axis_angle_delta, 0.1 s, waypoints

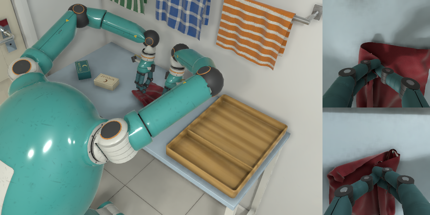R 506 -95 39, -25 1 -97, -97 0 25, 0, tips 0 -2 145, 12 1 147, -12 8 145. L 508 58 38, -24 0 -97, 97 -1 -24, 0, tips 0 6 146, 12 -1 147, -12 -6 147. Base. Camera -294 -730 966, 56 47 -68, 65 -76 1

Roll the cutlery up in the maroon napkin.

right position: 0.6 0.1 -0.7; rotation: -0.40 -0.81 -0.42 0.1; gripper: 0.1; thumb: 0.0 0.8 -0.4; index: 0.0 -0.9 -0.4; middle: 0.0 -0.3 -0.1
left position: 0.6 0.1 -0.6; rotation: 0.26 -0.94 0.24 0.1; thumb: 0.0 -1.1 -0.5; index: 0.0 0.8 -0.4; middle: 0.0 0.9 -0.4
base: 0.0 0.0 0.0
